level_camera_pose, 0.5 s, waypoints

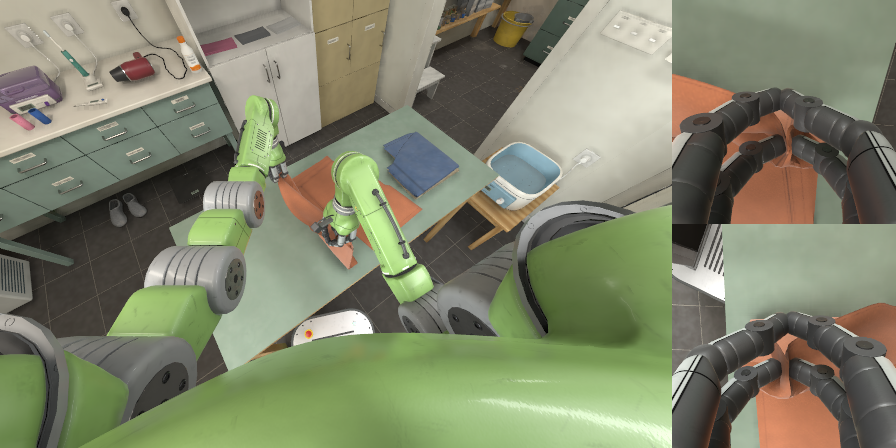R -2 593 255, -15 98 -13, -63 0 77, 0, tips 18 -2 147, 18 7 148, -18 9 147, -18 -9 146. L -220 662 538, -7 100 -5, -63 0 78, 0, tips 18 2 147, 18 -7 148, -18 -5 146, -18 12 146. Base. Head -12 63. Camera 802, 0 89 45, 100 0 0
R499648314485598487437500577000t500500500i500500500m500500500r500500500 L445666384493600495437500578000t500500500i500500500m500500500r500500500 B500500500 E500500

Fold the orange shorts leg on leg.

R499648313485598488437500577000t500530480i500456466m500459471r500539472 L444665384494600495437500578000t500471480i500542468m500538472r500462475 B511480500
